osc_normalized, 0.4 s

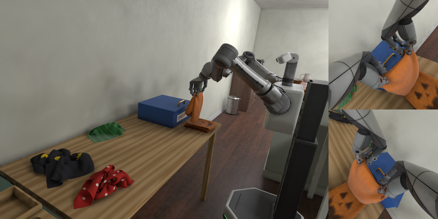R 630 -50 1052, 0 0 -100, 91 41 0, 0, tips 17 42 135, 26 56 136, 8 58 135, -11 52 131. L 629 61 1052, 0 0 -100, -94 33 0, 1, tips 17 -40 135, 26 -58 136, 4 -58 137, -11 -52 132. Base. Camera 64 1568 1426, 45 -84 -31, -87 -50 7

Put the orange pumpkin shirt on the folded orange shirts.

[0.000, 0.004, 0.000, 0.000, 0.000, 0.000, 1.00, 0.000, 0.000, 0.000, 0.000, 0.000, 0.000, 0.000, 0.000, 0.000, 0.000, 0.000, 0.000, 0.000, 0.004, 0.000, 0.000, 0.000, 0.000, 1.00, 0.000, 0.000, 0.000, 0.000, 0.000, 0.000, 0.000, 0.000, 0.000, 0.000, 0.000, 0.000, 0.000, -0.059, 0.003]
